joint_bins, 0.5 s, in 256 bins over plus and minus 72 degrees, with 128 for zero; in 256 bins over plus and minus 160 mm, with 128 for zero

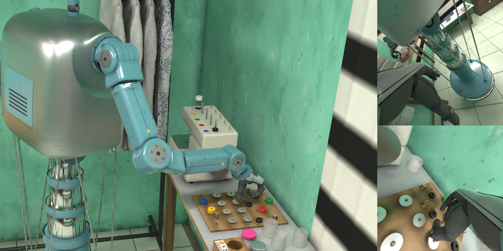R joints -5 35 13 85 37 -47 -2, 406 -506 791, 0 0 -100, 98 -21 0, 16, tips 17 25 107, 17 68 108, 6 44 74. L joints -40 21 14 132 56 -91 -90, 127 261 828, 0 9 -100, 8 99 9, 96, tips 15 12 123, 21 -106 124, 4 -106 125. Torso joints 380. Base. Camera -889 -1500 1752, 64 65 -40, 73 -68 6

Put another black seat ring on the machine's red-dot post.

133 125 124 118 127 134 125 35 128 129 128 128 128 128 128 128 129 128 128 128 128 128 128 128 255 128 128 128 128 128 128 128 128 128 128 128 128 128
